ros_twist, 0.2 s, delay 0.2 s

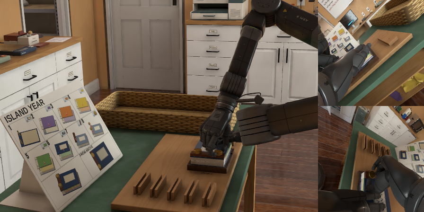R 437 -84 70, 0 -1 -100, 51 86 -1, 19, tips 17 24 107, 17 71 108, 7 44 74, -10 41 65, -22 39 59. L 377 -179 22, 27 -10 -96, -90 33 -29, 30, tips 55 -104 75, 27 -143 96, 4 -153 102, -17 -145 97, -40 -123 85. Base. Camera 390 1337 667, 15 -94 -29, -99 -15 -3

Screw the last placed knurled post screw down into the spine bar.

right_twist: {linear: {x: 0.000, y: 0.005, z: -0.002}, angular: {x: 0.01, y: -0.01, z: 0.48}}
right_gripper: {position: 0.019}
right_thumb: {thumb_x: 0.000, thumb_y: 0.000, thumb_z: 0.000}
right_index: {index_x: 0.000, index_y: 0.000, index_z: 0.000}
right_middle: {middle_x: 0.000, middle_y: 0.000, middle_z: 0.000}
right_ring: {ring_x: 0.000, ring_y: 0.000, ring_z: 0.000}
right_little: {little_x: 0.000, little_y: 0.000, little_z: 0.000}
left_twist: {linear: {x: 0.000, y: 0.000, z: 0.000}, angular: {x: 0.00, y: 0.00, z: 0.00}}
left_gripper: {position: 0.027}
left_thumb: {thumb_x: 0.000, thumb_y: 0.000, thumb_z: 0.000}
left_index: {index_x: 0.000, index_y: 0.000, index_z: 0.000}
left_middle: {middle_x: 0.000, middle_y: 0.000, middle_z: 0.000}
left_ring: {ring_x: 0.000, ring_y: 0.000, ring_z: 0.000}
left_little: {little_x: 0.000, little_y: 0.000, little_z: 0.000}
cmd_vel: {linear: {x: 0.000, y: 0.000}, angular: {z: 0.00}}
